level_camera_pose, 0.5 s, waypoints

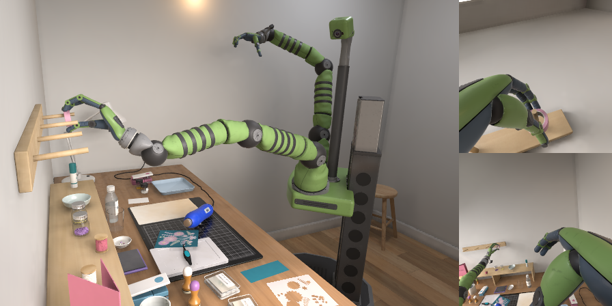R 96 -95 1831, -12 65 -75, -93 -35 -15, 118, tips 15 -28 141, 23 110 144, 6 110 144. L -448 166 948, -99 9 -9, 9 100 4, 45, tips 15 -19 147, 23 -78 144, 6 -79 144. Camera 641, 1 25 97, 100 -3 0
R524476708488565425407465485118t500500500i500500500m500500500 L388542487401509491509600504045t500500500i500500500m500500500

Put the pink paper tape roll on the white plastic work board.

R524476708488565425408465485118 L407539496401510489510599507029t501489500i499508498m500504499
